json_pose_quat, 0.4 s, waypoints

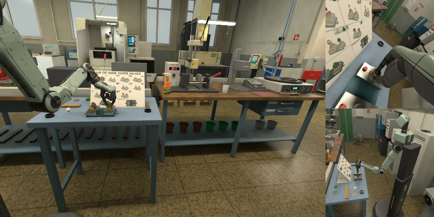R 526 311 942, 1 0 -100, 88 -47 1, 8, tips 13 38 147, 21 75 149, 8 54 75, -13 52 67. Base. Camera 221 -726 1320, 56 75 -37, 81 -58 5
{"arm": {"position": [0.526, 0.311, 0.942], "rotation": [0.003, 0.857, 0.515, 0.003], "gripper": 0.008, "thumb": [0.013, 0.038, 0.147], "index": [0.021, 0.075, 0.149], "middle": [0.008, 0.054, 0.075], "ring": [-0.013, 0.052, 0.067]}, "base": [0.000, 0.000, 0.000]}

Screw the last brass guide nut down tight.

{"arm": {"position": [0.526, 0.314, 0.942], "rotation": [0.001, 0.857, 0.515, 0.002], "gripper": 0.010, "thumb": [0.014, 0.035, 0.147], "index": [0.022, 0.077, 0.149]}}
